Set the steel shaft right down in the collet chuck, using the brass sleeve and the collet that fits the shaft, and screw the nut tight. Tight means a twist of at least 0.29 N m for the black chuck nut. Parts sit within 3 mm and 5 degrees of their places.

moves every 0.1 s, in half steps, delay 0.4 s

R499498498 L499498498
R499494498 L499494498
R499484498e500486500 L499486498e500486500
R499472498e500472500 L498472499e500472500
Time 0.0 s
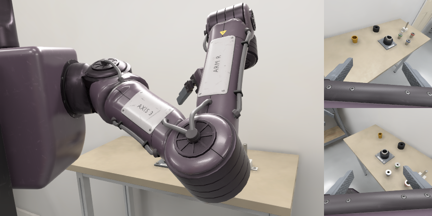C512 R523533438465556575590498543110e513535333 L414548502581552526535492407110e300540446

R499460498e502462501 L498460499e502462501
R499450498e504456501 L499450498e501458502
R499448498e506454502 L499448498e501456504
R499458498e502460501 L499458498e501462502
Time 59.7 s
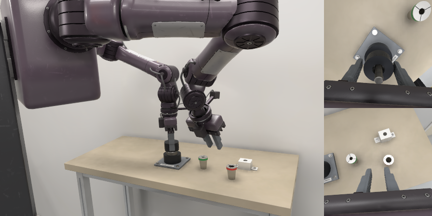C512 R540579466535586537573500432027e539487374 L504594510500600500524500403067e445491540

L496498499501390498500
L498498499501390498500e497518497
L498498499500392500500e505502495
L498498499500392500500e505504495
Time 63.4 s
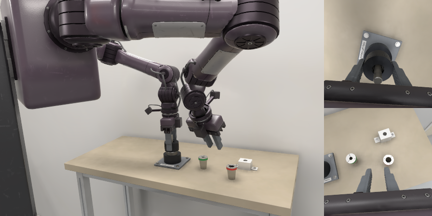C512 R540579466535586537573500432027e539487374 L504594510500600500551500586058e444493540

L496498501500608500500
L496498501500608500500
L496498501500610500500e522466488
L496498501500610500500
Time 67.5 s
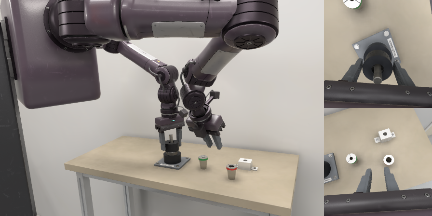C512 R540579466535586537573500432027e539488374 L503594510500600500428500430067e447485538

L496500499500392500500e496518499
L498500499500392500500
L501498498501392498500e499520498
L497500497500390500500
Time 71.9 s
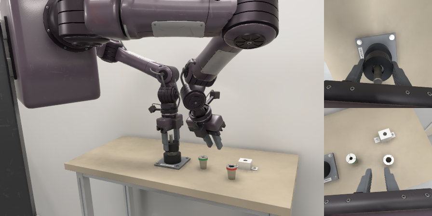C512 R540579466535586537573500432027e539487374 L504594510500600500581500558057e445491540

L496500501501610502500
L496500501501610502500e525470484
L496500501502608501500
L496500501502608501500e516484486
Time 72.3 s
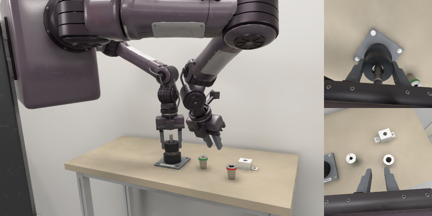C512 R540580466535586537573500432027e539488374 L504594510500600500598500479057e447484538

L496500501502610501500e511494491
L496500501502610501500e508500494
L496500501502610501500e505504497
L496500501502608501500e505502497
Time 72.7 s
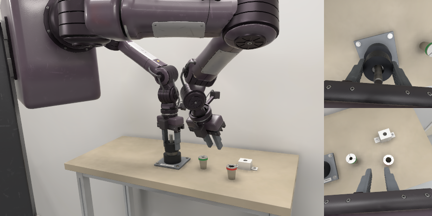C512 R540580465535586537573500432027e539488374 L504594510500600500550499413057e450479536

L496500501502608501500e505502497
L496500501502608501500e505502497
L496500501502610501500e505502497
L496500501500610500500e505502495
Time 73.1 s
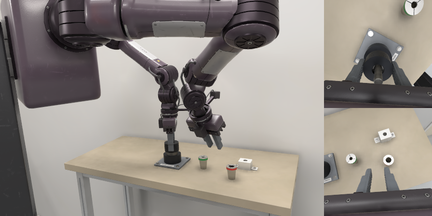C512 R540580466535586537573500432027e539488374 L504594510500600500469500405057e451478536

L496500501500608500500
L496500501500608500500
L496500501500610500500
L496500501500606500500
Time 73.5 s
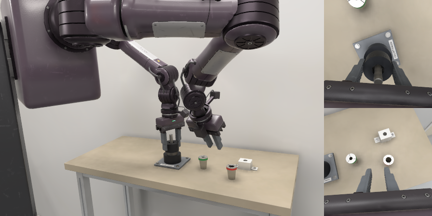C512 R540580466535586537573500432027e539488374 L504594510500600500409500459057e451478536

L498500501500588500500
L496500499501566498500e533458457
L496498499501536498500
Le514486481
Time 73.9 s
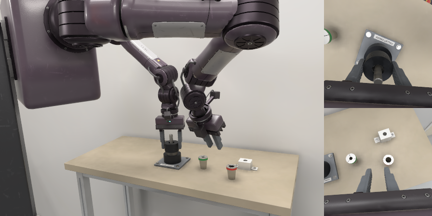C512 R540580465535586537573500432027e539488374 L504594510499600500408500539057e455472532

hold
L496498499500500500500
hold
hold
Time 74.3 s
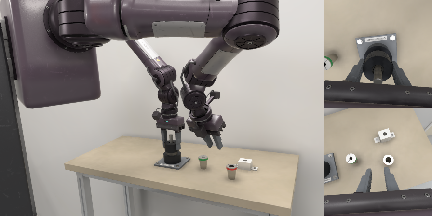C512 R540580465535586537573500432027e539488374 L504594510500600500424500566057e459465526

L496498499500500500510
hold
hold
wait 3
L500500500500492500500
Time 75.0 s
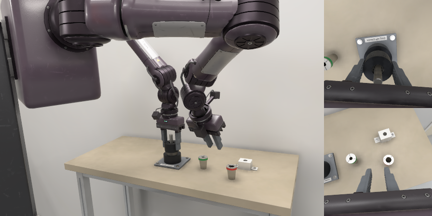C512 R540580466535586537573500432027e539487374 L504594510500600500425500566057e459465526

L499500502500454500500
L499500502501414498500e478540533
L498500501501394498500e466564547
L496498501500390500500
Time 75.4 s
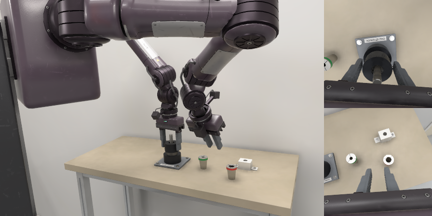C512 R540579466535586537573500432027e539487374 L503594510500600500424500565067e459465526

L495498503500392500500
L498500499500392500500
L499500498500392500500
L499498498500392500500
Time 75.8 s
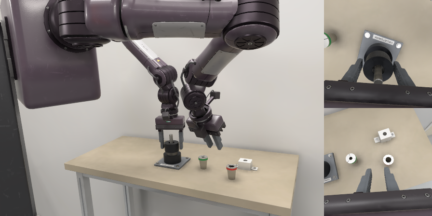C512 R540579466535586537573500432027e539488374 L504595510500600500400500506067e453475534

L498498499502392501500
L498500499502390501500
L498500499501390498500
L498498499501392498500
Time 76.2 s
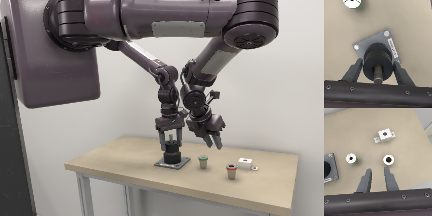C512 R540579466535586537573500432027e539488374 L504595510500600500428500430067e449482537

L496498499500392500500
L496500499500392500500
L498500499500392500500e498512499
L498498499500392500500
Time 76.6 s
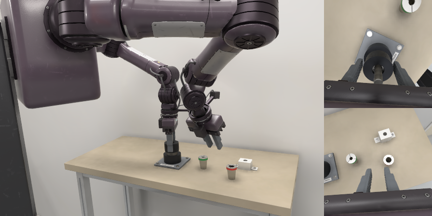C512 R540580466535586537573500432027e539488374 L504595510500600500504500400067e446489539

L499498498502392501500
L496500499502390501500
L498498499501390498500
L498498499501392498500
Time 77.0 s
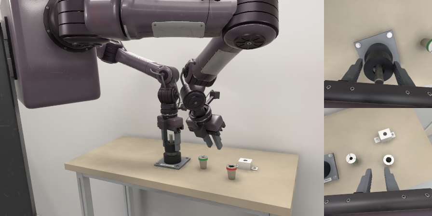C512 R540580466535586537573500432027e539488374 L504595510500600500576500435067e444493540

L498500499500392500500e501508496
L498500499500390500500e507496496
L498498499500390500500
L496498499500392500500e503506497
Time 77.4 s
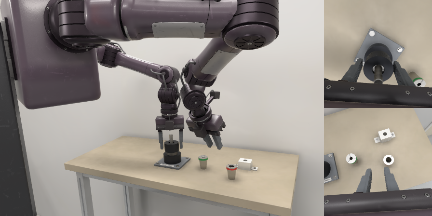C512 R540579466535586537573500432027e539488374 L504594510500600500599500513067e441500540

L498498499500392500500e507494498
L498498499500392500500e505498497
L498498499500390500500e505500497
L498498499500390500500
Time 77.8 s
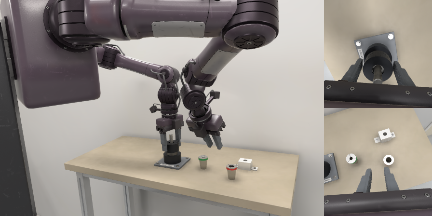C512 R540580466535586537573500432027e539488374 L503595510500600500557500582067e441500540

L498498499501392498500
L496500499500396500500e495518496
L496500499500422500500
L498498499500452500500
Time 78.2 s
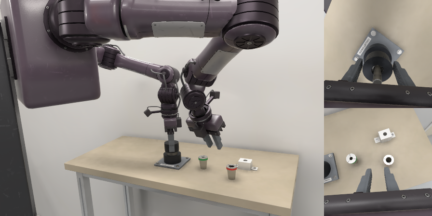C512 R540580466535586537573500432027e539488374 L504594510500600500477500597067e441500540

L498498499500476500500
hold
hold
L496500499500502500479
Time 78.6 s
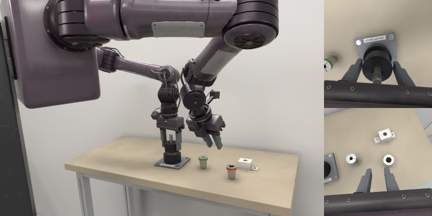C512 R540579466535586537573500432027e539488374 L503595510500600500422500562067e440504539

hold
L498498499
hold
hold
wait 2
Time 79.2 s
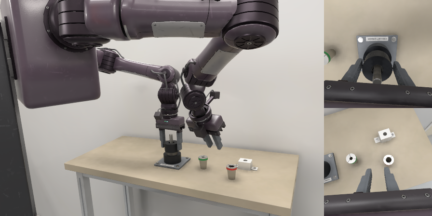C512 R540579466535586537573500432027e539488374 L503595510500600500418500557067e440504539

hold
L496500499500506500500
L496500499500544500500
L496500499500584500500
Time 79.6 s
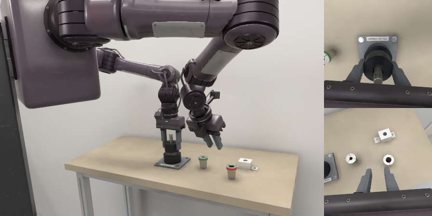C512 R540580466535586537573500432027e539488374 L504594510500600500418500557056e440504539

L496500499500600500500e510478501
L496500501500604500500
L496500501500604500500
L496500501500604500500e513476499
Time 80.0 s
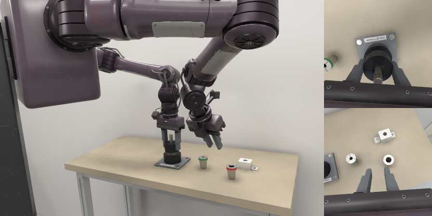C512 R540579466535586537573500432027e539488374 L504594510500600500441500581056e441502539

L496500501500604500500
L496500501500604500500
L496500501500604500500
L496500501499604502500e516472494
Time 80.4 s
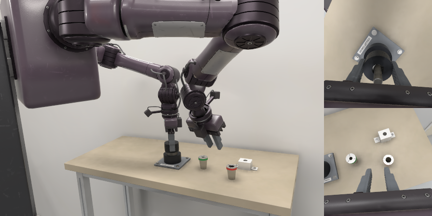C512 R540580465535586537573500432027e539488374 L504594510500600500516500599056e443497540

L496500501499604502500
L496500501499604502500
L496500501499604502500
L496500501499604502500e520472489
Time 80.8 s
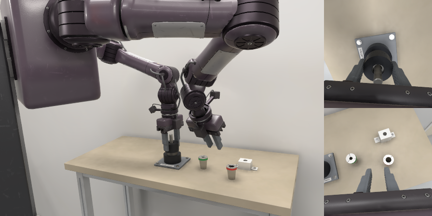C512 R540579466535586537573500432027e539488374 L504595510500600500582500558056e445492540

L496500501501604502500
L496500501502604501500
L496500501502604501500
L498500501502604501500
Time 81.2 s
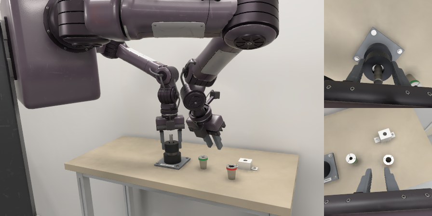C512 R540580466535586537573500432027e539488374 L504595510500600500598500482056e447486539

L498500501502604501500
L498500501502604501500e516486486
L498500501502604501500e508500494
L498500501502604501500e502508501
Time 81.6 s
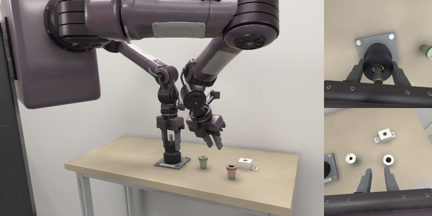C512 R540580466535586537573500432027e539488374 L504595510500600500556499417056e450480537

L498500501502604501500e505504497
L498500501502604501500e504502499
L498500501502604501500e508500494
L498500501500604500500e505498497
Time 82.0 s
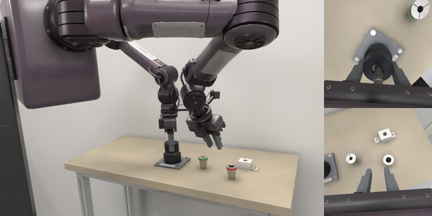C512 R540579466535586537573500432027e539488374 L504595510500600500480500402056e451479536

L496500501500604500500e503508497
L496500499500604500500
L496500499500604500500
L496500499500600500500
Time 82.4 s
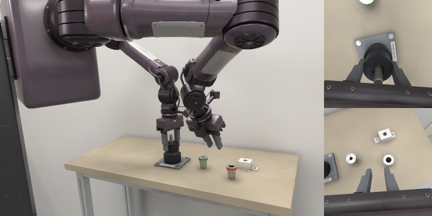C512 R540579465535586537573500432027e539488374 L504595510500600500416500446056e451478536

L496500499500574500500
L496500501500546500500
L496500501500536500500
L496500501500536500500
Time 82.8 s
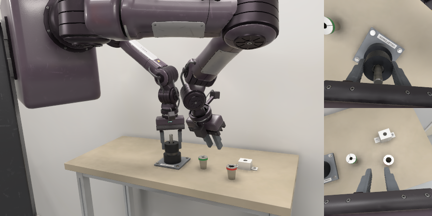C512 R540579466535586537573500432027e539488374 L504595510500600500402500521056e453475534

L496500501500524500500
L496500501500512500500
hold
hold
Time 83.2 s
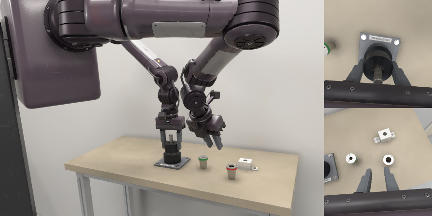C512 R540580465535586537573500432027e539488374 L504595510500600500412500548056e455472532

L496500501500504500518
hold
hold
hold
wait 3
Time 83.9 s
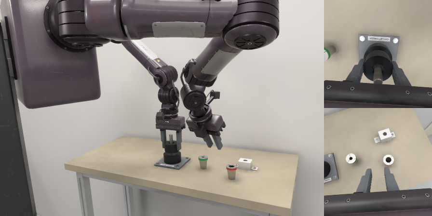C512 R540580466535586537573500432027e539488374 L504595510500600500414500551056e455472532

hold
L499484498
L498462499
L498444499500494500500
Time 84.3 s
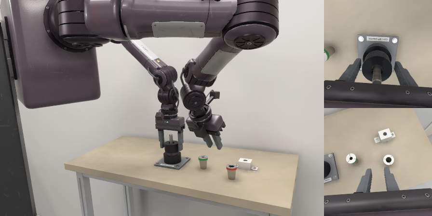C512 R540579466535586537573500432027e539488374 L503595510500600500415500552074e455472532

L499434498500480500500
L496430499500470500500
L492430498500464500500
L479438494500462500500
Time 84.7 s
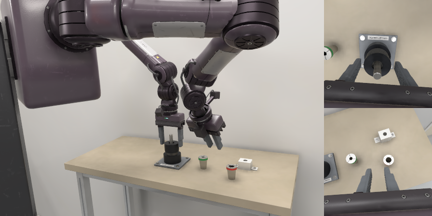C512 R540580466535586537573500432027e539488374 L504588510500600500414500551074e453467533

L460452489500462500500
L445464482500464500500
L439476481500464500500
L447484483500468500500
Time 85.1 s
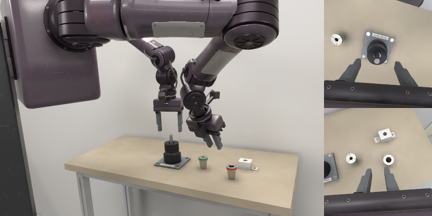C512 R540580466535586537573500432027e539488374 L502573509500600500404500527074e446460536

L458492488499478502500
L476494491500488500500
L489498495500494500500
hold
